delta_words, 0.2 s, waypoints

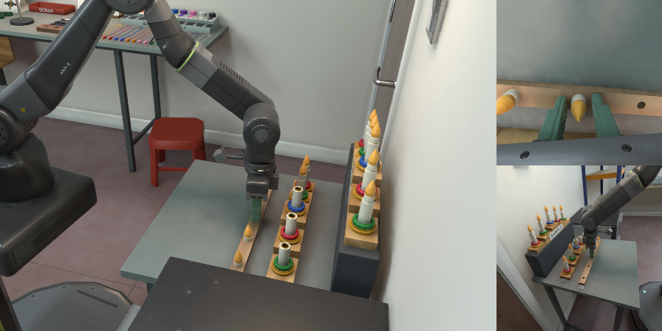R 42 647 800, 0 100 0, 8 0 100, 30. Base. Camera 680, 2 54 84, 100 -4 0

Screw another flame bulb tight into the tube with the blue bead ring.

R right 1 down 1 close 15 B500500500
